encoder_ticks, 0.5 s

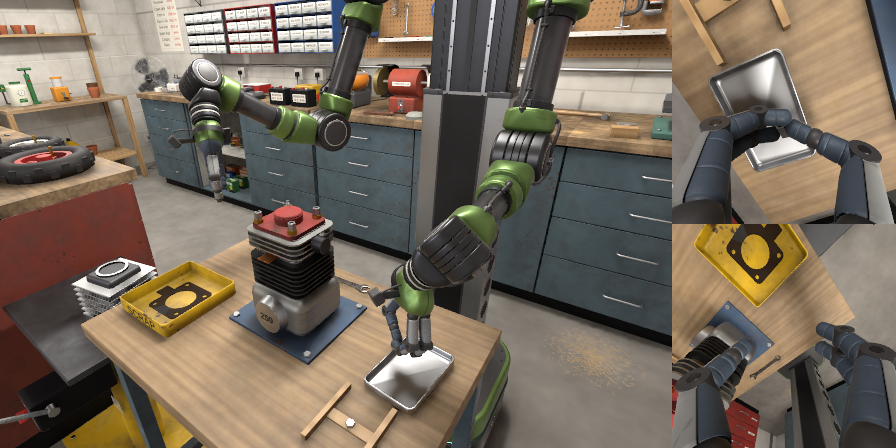R joints 23 15 107 41 -106 121, 535 -334 245, 0 0 -100, -59 -81 0, 70, tips 0 -45 145, 12 43 147, -12 43 146. L joints 1 13 76 37 -99 56, 554 152 45, 21 -7 -98, -51 -86 -5, 0, tips 0 10 128, 12 -2 128, -12 -11 132. Torso joints 690. Base. Camera 1027 395 549, -70 -56 -44, -61 79 -4
2305,2217,3269,2510,843,3425,70,0,-45,145,12,43,147,-12,43,146,2058,2194,2908,2473,921,2684,0,0,10,128,12,-2,128,-12,-11,132,690,0,0,2048

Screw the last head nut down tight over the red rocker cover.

2304,2218,3266,2509,844,3424,70,0,-45,145,12,43,147,-12,43,146,2030,1920,3140,2597,1234,2470,0,0,7,126,12,-1,128,-12,-2,127,690,0,0,2048
